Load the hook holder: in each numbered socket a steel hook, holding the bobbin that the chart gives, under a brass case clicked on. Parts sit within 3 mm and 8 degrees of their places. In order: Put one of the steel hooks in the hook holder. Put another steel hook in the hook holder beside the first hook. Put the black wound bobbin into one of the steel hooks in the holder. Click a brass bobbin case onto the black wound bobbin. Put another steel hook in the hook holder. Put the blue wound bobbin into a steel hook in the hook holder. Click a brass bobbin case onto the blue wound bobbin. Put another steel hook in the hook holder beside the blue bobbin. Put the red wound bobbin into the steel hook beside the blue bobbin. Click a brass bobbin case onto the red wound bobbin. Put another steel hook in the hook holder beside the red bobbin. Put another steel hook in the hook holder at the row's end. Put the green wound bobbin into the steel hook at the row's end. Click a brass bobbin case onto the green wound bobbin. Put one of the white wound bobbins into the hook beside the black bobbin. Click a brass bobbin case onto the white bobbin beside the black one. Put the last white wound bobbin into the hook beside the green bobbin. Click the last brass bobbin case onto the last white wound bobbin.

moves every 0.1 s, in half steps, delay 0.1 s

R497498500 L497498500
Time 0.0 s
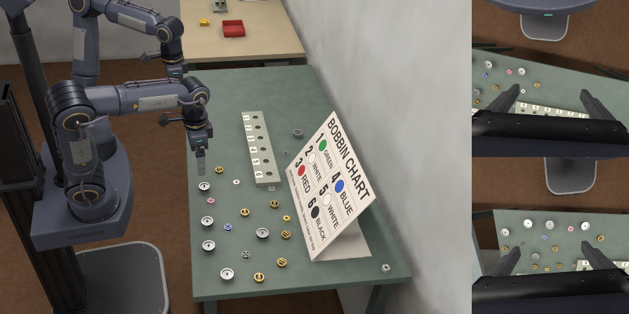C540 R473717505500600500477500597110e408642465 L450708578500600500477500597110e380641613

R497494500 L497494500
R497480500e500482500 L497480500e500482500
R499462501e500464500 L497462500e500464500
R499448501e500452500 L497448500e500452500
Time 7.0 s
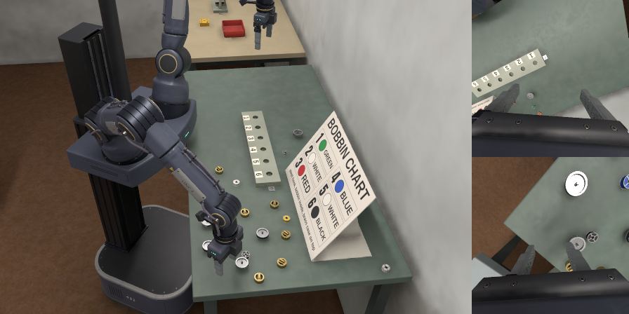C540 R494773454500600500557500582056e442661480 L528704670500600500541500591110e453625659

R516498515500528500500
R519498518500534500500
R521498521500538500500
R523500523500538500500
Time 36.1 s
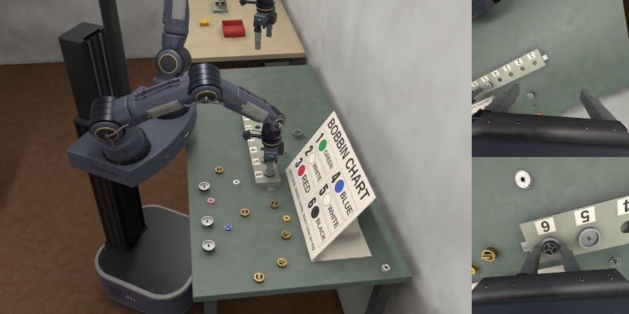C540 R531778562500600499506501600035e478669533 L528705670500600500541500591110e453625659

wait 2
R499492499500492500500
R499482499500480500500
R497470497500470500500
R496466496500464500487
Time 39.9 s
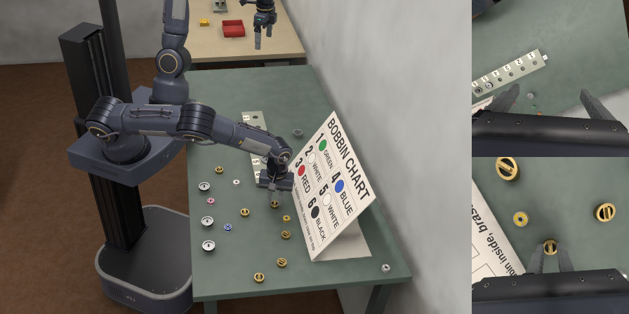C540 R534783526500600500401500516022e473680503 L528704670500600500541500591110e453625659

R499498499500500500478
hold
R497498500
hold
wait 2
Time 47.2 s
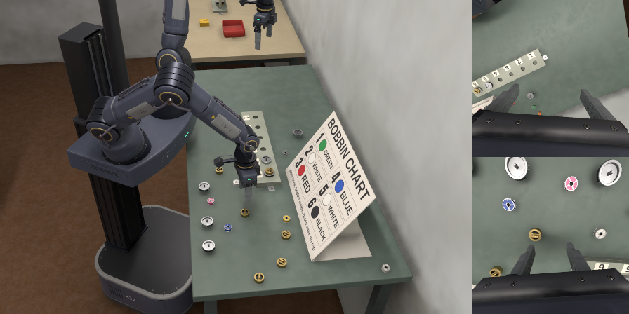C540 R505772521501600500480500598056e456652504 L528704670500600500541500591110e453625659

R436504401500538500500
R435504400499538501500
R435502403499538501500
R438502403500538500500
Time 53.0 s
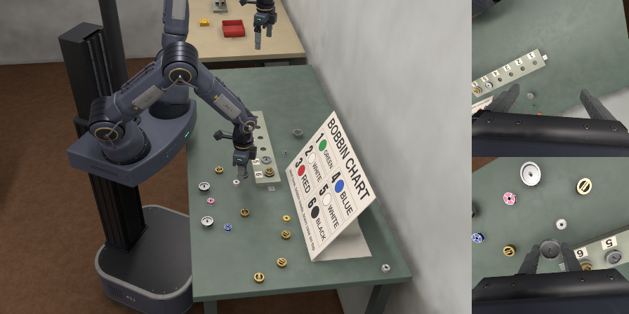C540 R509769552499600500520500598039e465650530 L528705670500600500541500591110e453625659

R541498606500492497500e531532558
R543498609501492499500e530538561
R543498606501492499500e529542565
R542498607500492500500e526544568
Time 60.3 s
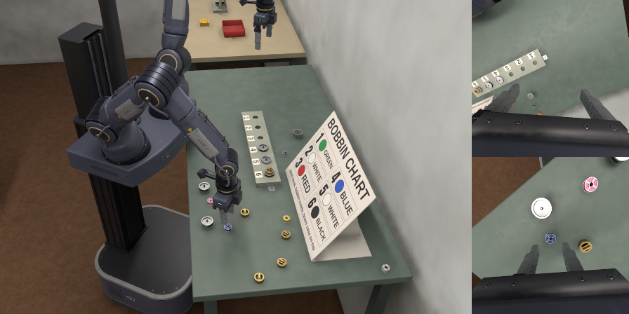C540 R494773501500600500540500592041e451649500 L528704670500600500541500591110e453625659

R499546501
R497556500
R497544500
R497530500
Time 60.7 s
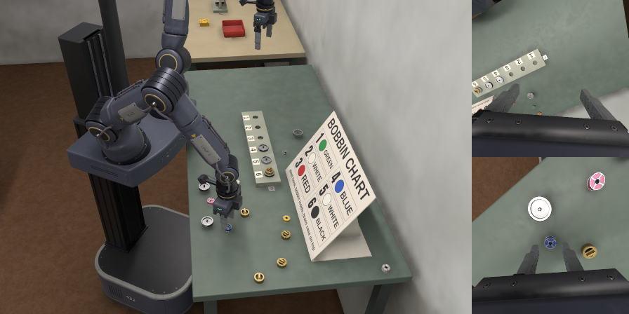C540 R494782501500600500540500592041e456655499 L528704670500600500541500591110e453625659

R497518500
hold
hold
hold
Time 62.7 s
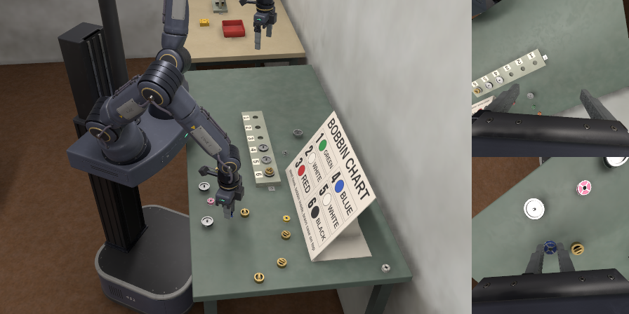C540 R497771509501600500534500594024e452648504 L528704670500600500541500591110e453625659

R535488605499492501500e535500557
R537496611500490500500e539506562
R536500610500490500500e539510562
R536500610501490499500
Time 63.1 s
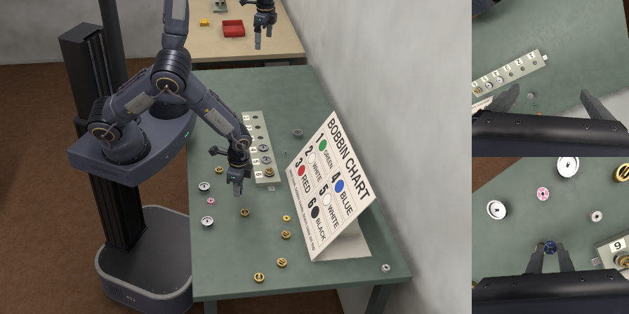C540 R504770531500600500528501596024e460648516 L528704670500600500541500591110e453625659

R536498613501490499500
R535498611501490499500
R536498610500490500500
R536500610500490500500
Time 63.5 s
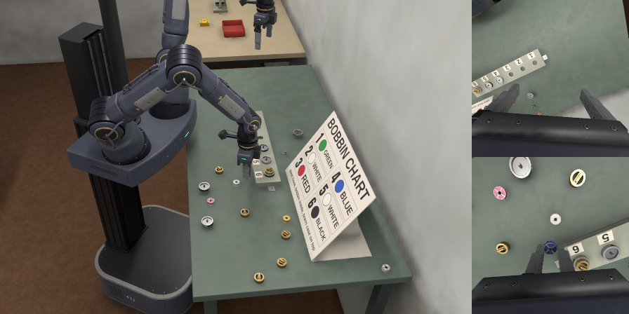C540 R513770557500600500520500598024e467652530 L528705670500600500541500591110e453625659

R537500611501490499500
R536498610501490499500
R535498608501490499500
R535498605500492500500
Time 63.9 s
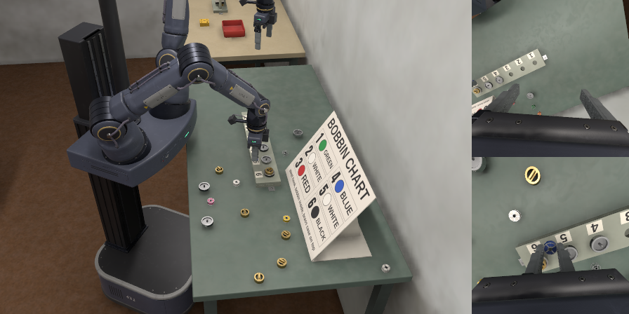C540 R520770577500600500514500599024e472658544 L528705670500600500541500591110e453625659

R532500600500492500500
R529498589501490499500
R520498565500492497500
R514498543500494497500
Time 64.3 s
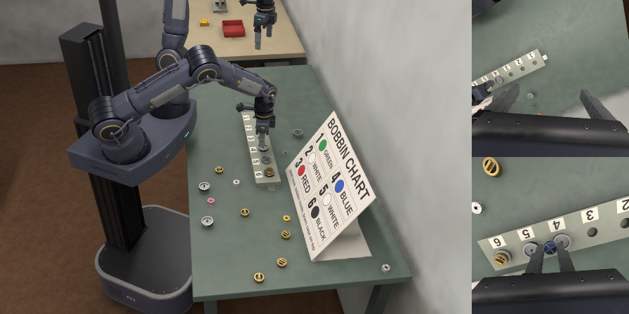C540 R526770595500600500508500600024e475666556 L528705670500600500541500591110e453625659

R506498522
hold
hold
hold
hold
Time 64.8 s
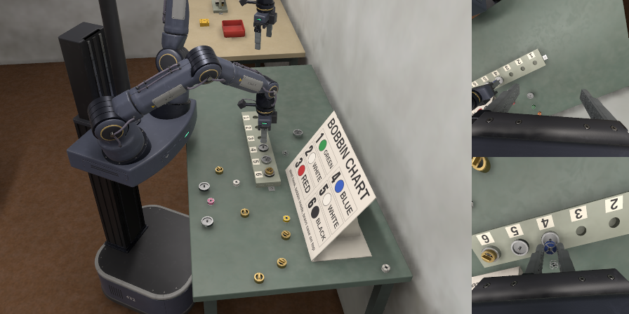C540 R527770598500600500507500600024e475667558 L528705670500600500541500591110e453625659

hold
R497498497
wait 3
R499510499
R497520500
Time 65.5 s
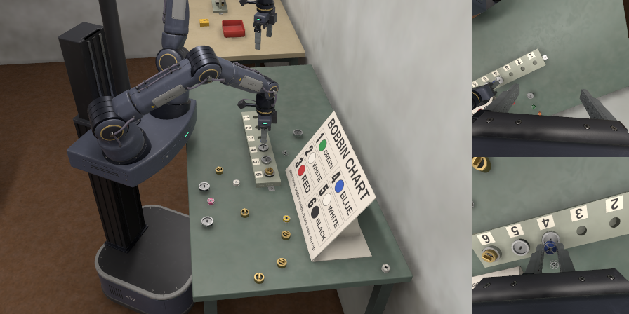C540 R527770597501600500507500600024e475668558 L528704670500600500541500591110e453625659

R497526500
R499522501
R499518499
R499516499
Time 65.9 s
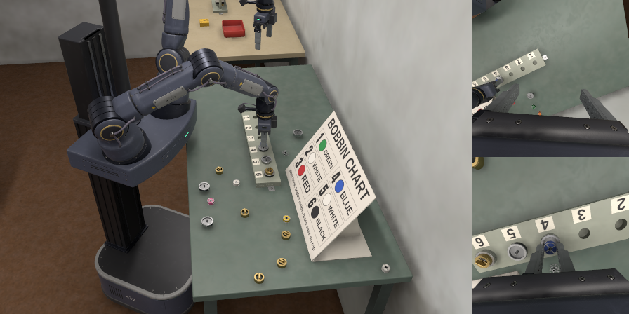C540 R528775598500600500507500600024e477671559 L528705670500600500541500591110e453625659

R496514498
R497512500
hold
hold
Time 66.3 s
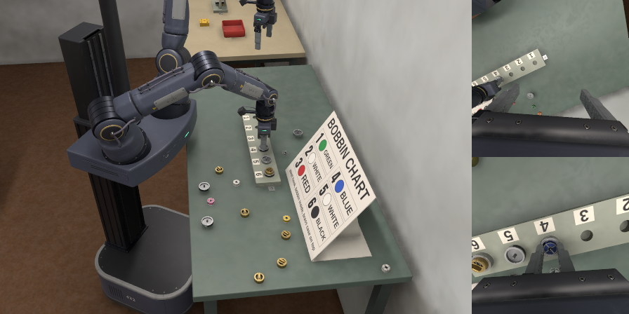C540 R528778598500600500507500600024e477672559 L528705670500600500541500591110e453625659

hold
R499498499500500500512
hold
hold
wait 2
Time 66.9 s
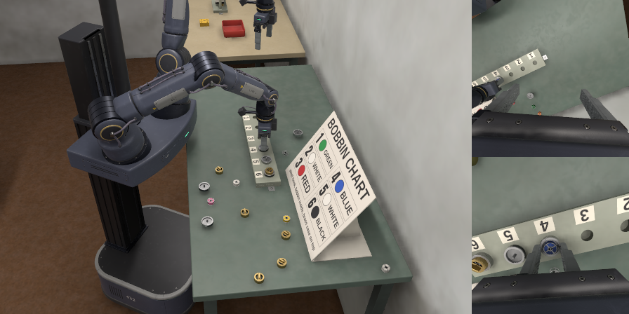C540 R528778597500600500507500600036e477673559 L528705670500600500541500591110e453625659

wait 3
R496476498500504500500
R496456493500508500500
R502456463500512500500e493470466
R507474427500514500486
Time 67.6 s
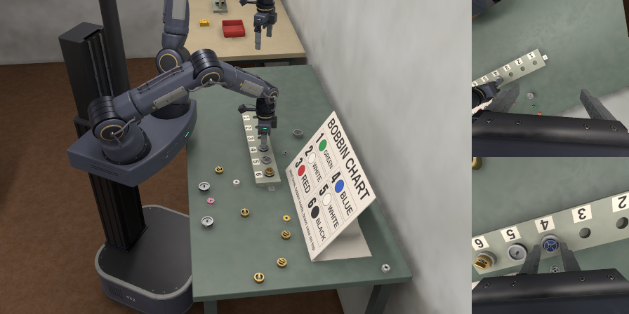C540 R528773597500600500510500599036e476668556 L528705670500600500541500591110e453625659

R512488396500518500500
R512496387500518500500
R512500382500518500500
R512500385500516500500
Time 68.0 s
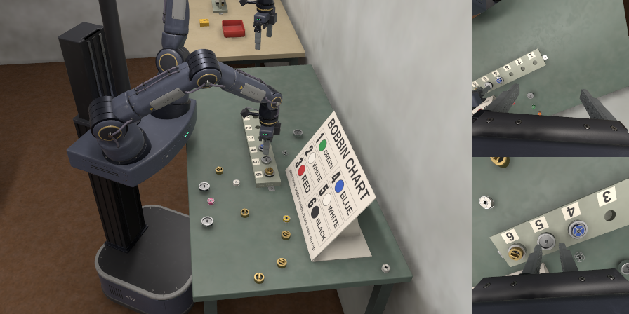C540 R530771576500600500522500597022e476664543 L528705670500600500541500591110e453625659

R512500385500516500500
R512502385500518500500
R512500382500518500500
R512500385500518500500
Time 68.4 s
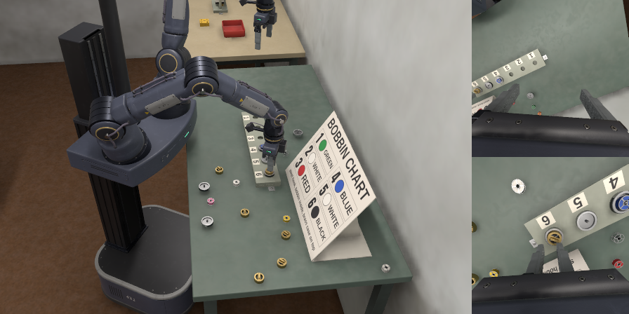C540 R533771553500600500534500594022e475664530 L528705670500600500541500591110e453625659

R512500385500516500500
R512502382500516500500
R512502382500518500500
R511502386499518499500
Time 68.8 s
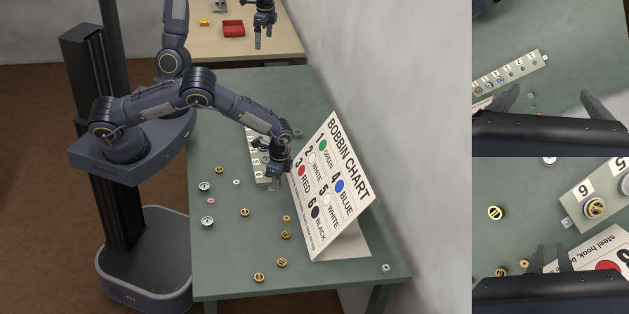C540 R536772529500600501545500589022e474667518 L528704670500600500541500591110e453625659

R512500385499518499500
R512500387500516500500
R510502394500516500500
R508502407500516500500
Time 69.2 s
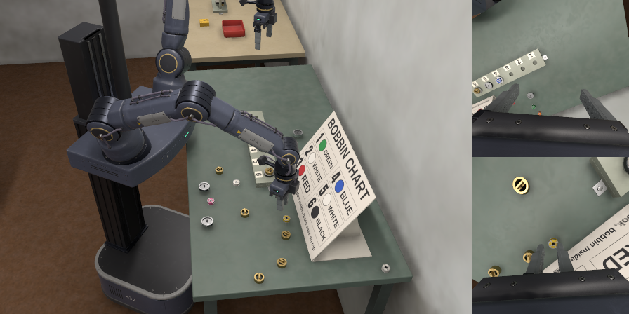C540 R539772506500600500555500583022e473672508 L528704670500600500541500591110e453625659

R507500432499514499500
R504498453499512499500
R501498475
hold
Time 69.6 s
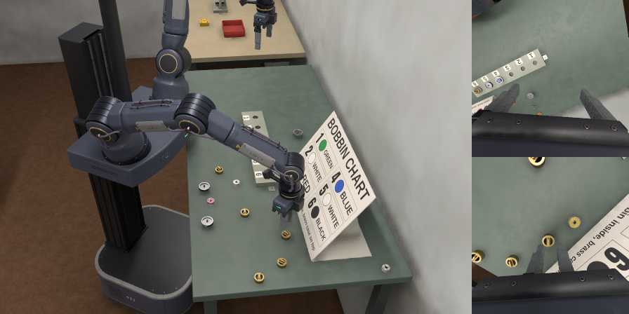C540 R541772493500600500563500577022e472676504 L528704670500600500541500591110e453625659

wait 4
R499498501
hold
hold
hold
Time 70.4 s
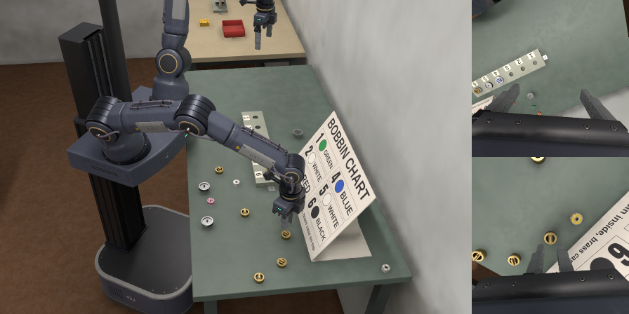C540 R541772492501600500563500577022e472676504 L528704670500600500541500591110e453625659

R497518500500508500500
R497538500500514500500
R497548500501512501500
R500540500
R497530500
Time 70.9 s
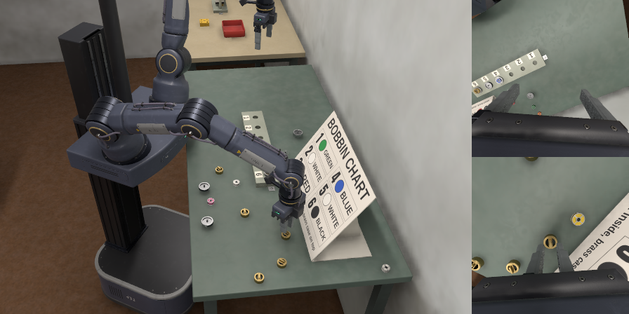C540 R541780493500600500568500573022e475682505 L528704670500600500541500591110e453625659

R497518500499500499500
R497506500
hold
hold
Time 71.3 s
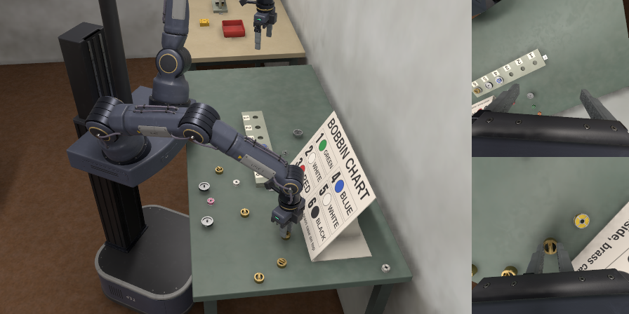C540 R541783493500600500569500573022e475683505 L528704670500600500541500591110e453625659

R499498499500500500478
hold
hold
hold
hold
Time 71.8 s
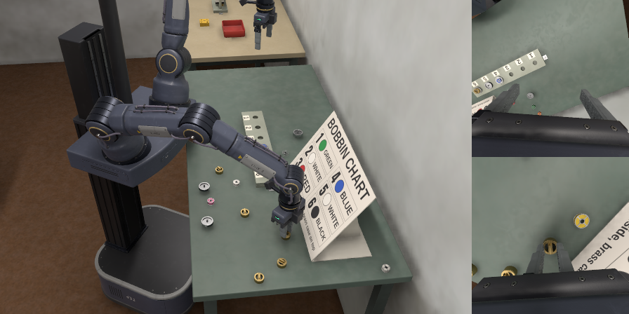C540 R541783492500600500569500573005e475683505 L528704670500600500541500591110e453625659

hold
hold
hold
R497478500499494499500
R497454503497490497500
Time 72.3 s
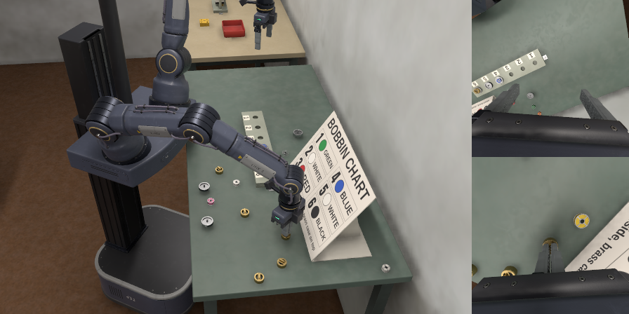C540 R541782492500600500568500574003e475682505 L528705670500600500541500591110e453625659

R498432515496484496500
R494430535495480494500e477436510
R489444566495478494500
R485464591496478493500
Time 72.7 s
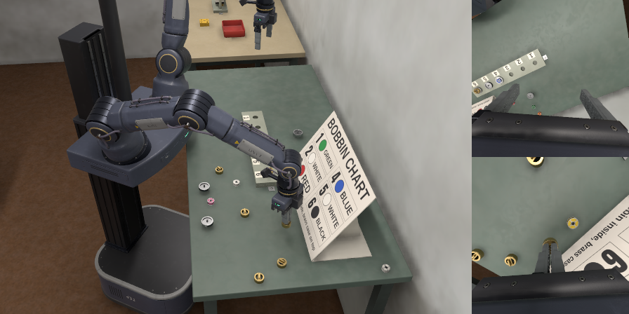C540 R540769499505600496558500582003e471669507 L528704670500600500541500591110e453625659

R483486604496478493500
R481494608496478493500
R481500608496478493500
R481498605496478493500
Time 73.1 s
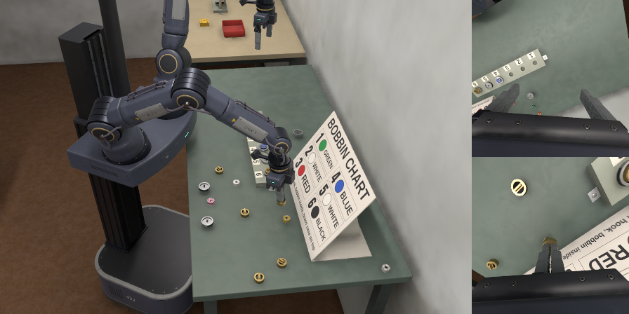C540 R537768521511599494544500590003e470660518 L528704670500600500541500591110e453625659

R483498607498480491500
R481498608498478491500
R483500607498478491500
R482500609498478491500
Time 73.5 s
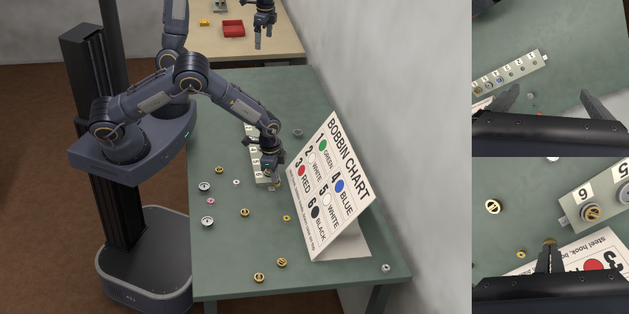C540 R534768543518598494530500596003e469655530 L528705670500600500541500591110e453625659

R483500607499480493500
R481498608500478492500
R481498605500478492500
R483498607499478490500
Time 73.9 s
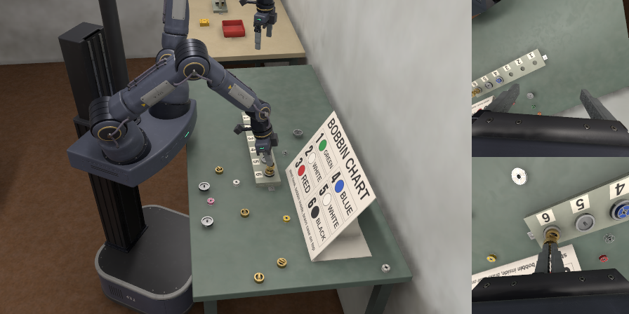C540 R530768565524597497515500599003e468653544 L528705670500600500541500591110e453625659

R481498608499478490500
R483498607500478492500e492504563
R483498601500478492500e491506556
R485498586500480492500e493506549
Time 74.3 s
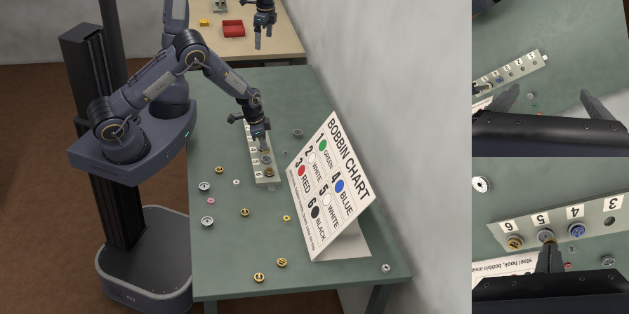C540 R527768587530595500499500600003e466654557 L528705670500600500541500591110e453625659

R489498563500482492500e492504536
R493498546502486493500
R495498521500492497500
hold
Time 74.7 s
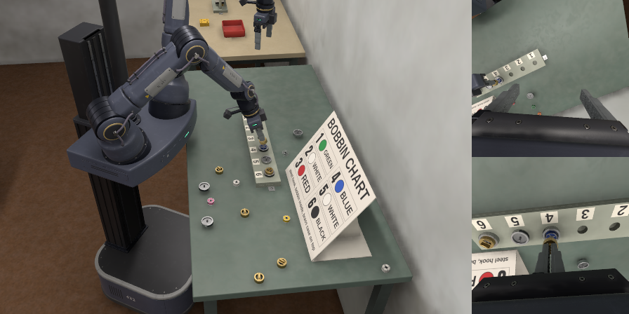C540 R526768597534594504490500599003e465654563 L528705670500600500541500591110e453625659

R497498500
hold
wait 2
R493510498
R489522497
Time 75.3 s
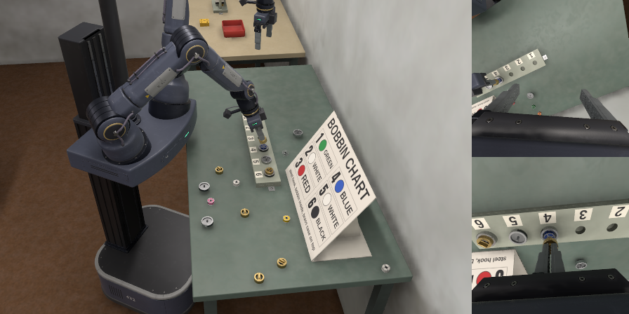C540 R525769597533594504489500599003e465654563 L528704670500600500541500591110e453625659

R489526497
R496520498
R507512499
R517506501
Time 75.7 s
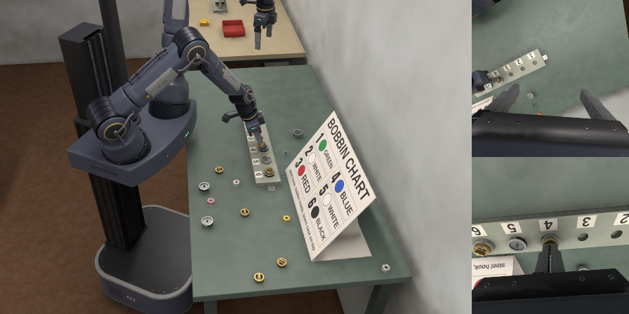C540 R526773597534594503489500599003e466657565 L528705670500600500541500591110e453625659

R514504501500500508500
R506504500499500517500
R504504499499500520500
R501506499499500520500
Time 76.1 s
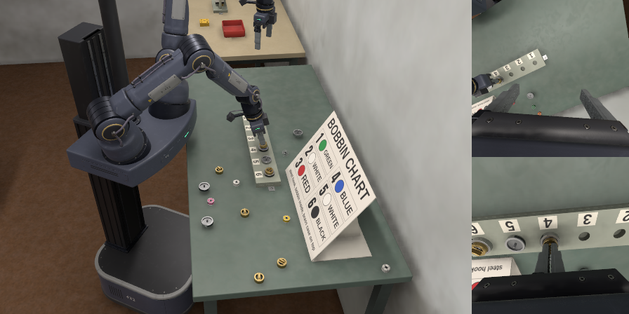C540 R527774598523597503489500599003e471662560 L528704670500600500541500591110e453625659

R496504498499500517500
R487502498499500514500
R489500499498500515500
R496502498497500521500
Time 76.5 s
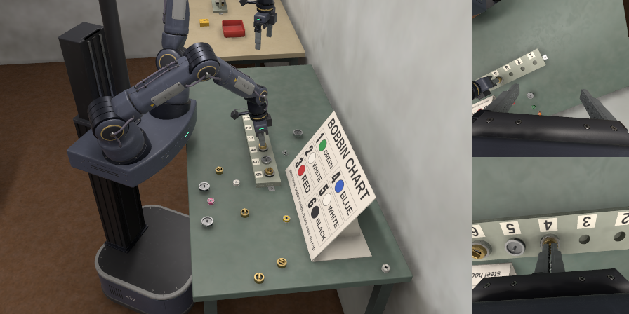C540 R526775597512599501489500599003e475666557 L528705670500600500541500591110e453625659

R501502499497500521500
R504502499499500517500
R500500500498500510500
R500498500
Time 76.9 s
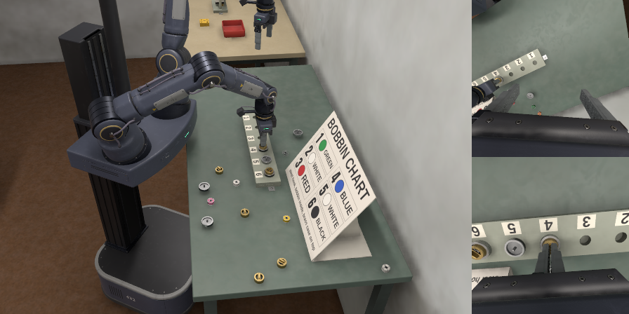C540 R527776597500600500489500599003e478672556 L528705670500600500541500591110e453625659

hold
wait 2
R497504500
R497510500
R497516500
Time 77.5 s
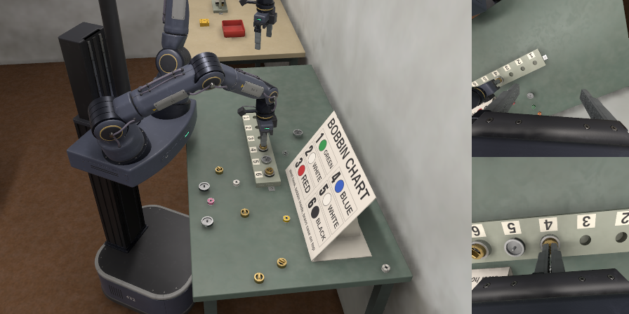C540 R527776598500600500489500599003e478672556 L528704670500600500541500591110e453625659

R496522498
hold
hold
R497510500
R497502500501500501512
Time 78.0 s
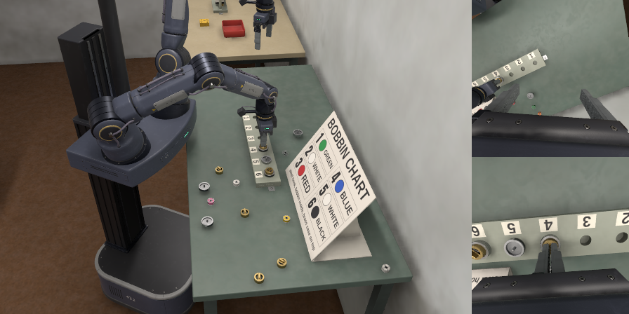C540 R527776598500600500489500599003e478672557 L528705670500600500541500591110e453625659

R497498500
hold
hold
hold
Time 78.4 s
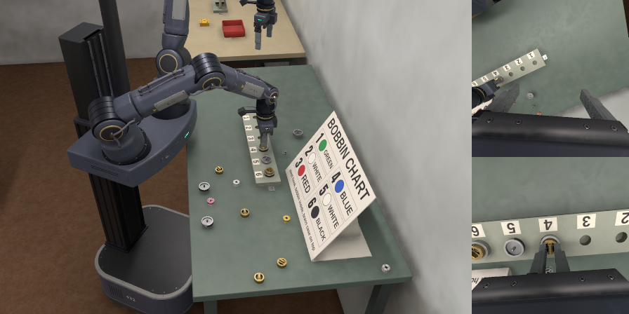C540 R527776598500600500489500599015e478672556 L528705670500600500541500591110e453625659

R497498497
hold
hold
hold
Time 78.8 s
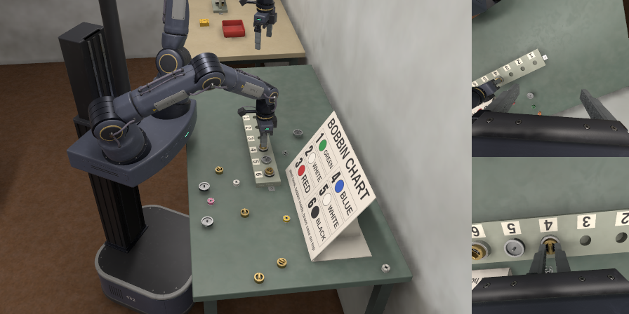C540 R527776597500600500489500599015e478672556 L528704670500600500541500591110e453625659

R495480494 L490506480500502500500
R488462487 L483516457500504500500
R473460460 L476526431500508500500
R454472434 L471532416500508500460
R441480413 L469536405500508500460
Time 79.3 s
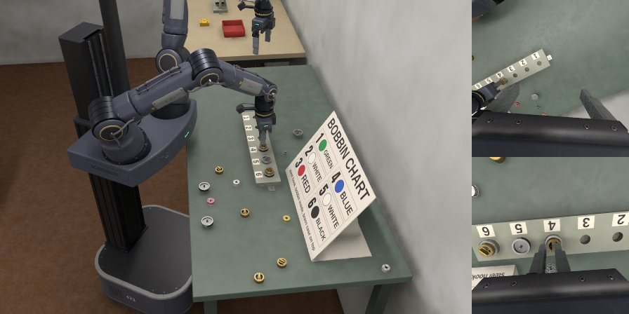C540 R524770592500600500489500599015e474663550 L525709660500600500544500590110e450625660

R436482407 L466540399500508500460
R433486404e467448430 L466540396499510499460
R435486406e464454430 L465542395499510499466
R436486404 L465540395500510500500
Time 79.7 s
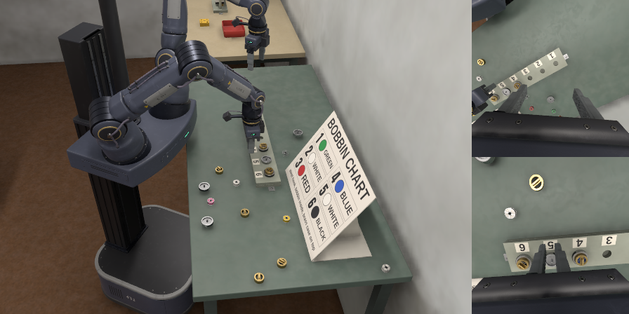C540 R511767573500600500489500599015e467652536 L519717639500600500550500587070e451625660

R436486404 L465542397500508500500
R435486403 L465542395499508501500
R436486407 L465540397497508500500
R435486406 L465540395499510499500
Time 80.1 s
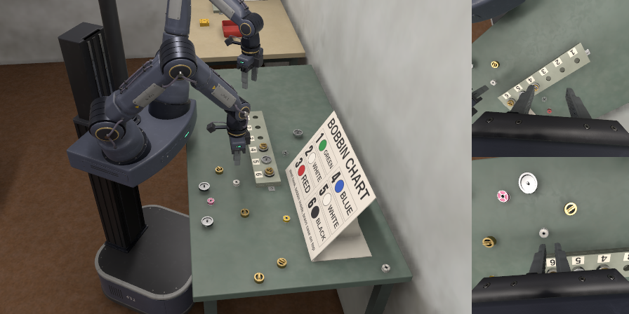C540 R498764554500600500489500599015e457643523 L512726618499600500555500584056e459625655

R433486404 L465542395499510499500
R435486406 L466542396500510500500
R433486404 L466542396499508501500
R435486406 L465542395497508500500
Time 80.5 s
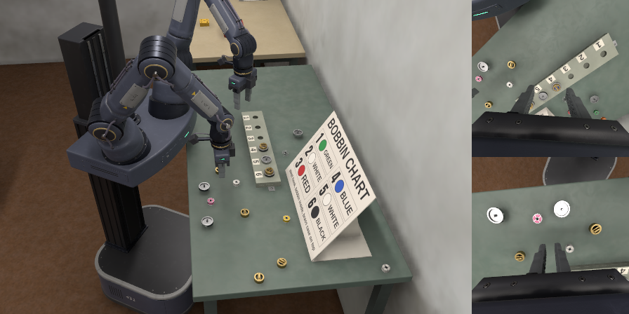C540 R485761534500600500489500599015e444638511 L505735597500600501560499580056e472626643

R435486406 L466540396499510499500
R435486406 L466540396500510500500
R436486407 L468542398499510501500
R436486407 L468542398497508500500
